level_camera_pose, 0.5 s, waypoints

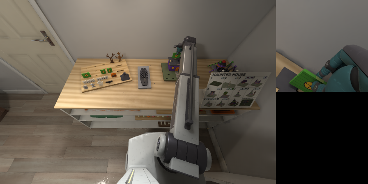R 372 622 827, 4 100 8, 12 -8 99, 0, tips 20 43 122, 22 60 122, 5 29 74, -8 26 70, -17 29 63. Base. Head 0 57. Camera 800, 0 84 54, 100 0 0
R593655457504600508512492599000t500500500i500500500m500500500r500500500l500500500 B500500500 E500500

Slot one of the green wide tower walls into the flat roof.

R593659457504600508513492599000t501504498i500497500r500499498l501501501
